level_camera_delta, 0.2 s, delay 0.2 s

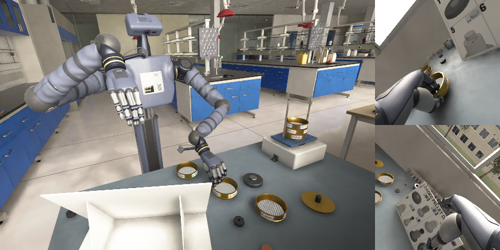R -171 172 525, 0 100 0, 52 0 -85, 96, tips 15 -12 123, 21 106 124, 4 106 125, -13 107 122, -28 104 102. L 90 549 665, 17 95 -27, -49 32 81, 4, tips 15 -35 124, 21 -56 125, 4 -51 125, -13 -52 122, -28 -62 109. Base. Camera 574, -2 38 93, 100 5 0

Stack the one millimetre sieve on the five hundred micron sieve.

R500500500 L500492500500500500496t501490497i500504498m500502499r500502499l500500500
